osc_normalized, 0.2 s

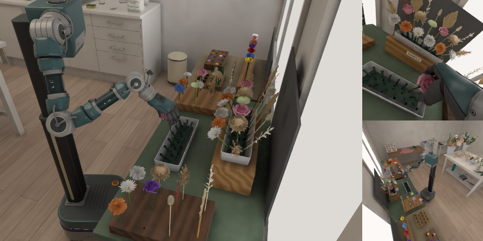R 512 -230 209, 13 14 -98, 96 -28 9, 32, tips 15 22 125, 21 71 125, 4 68 125, -12 64 122, -28 66 110. Base. Camera 546 -1186 893, 2 81 -59, 100 0 3

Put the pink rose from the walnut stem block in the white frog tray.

[0.006, 0.000, 0.002, -0.038, 0.001, 0.000, 0.37, 0.000, 0.000, 0.000, 0.000, 0.000, 0.000, 0.000, 0.000, 0.000, 0.000, 0.000, 0.000, 0.000, 0.000, 0.000, 0.000, 0.000, 0.000]
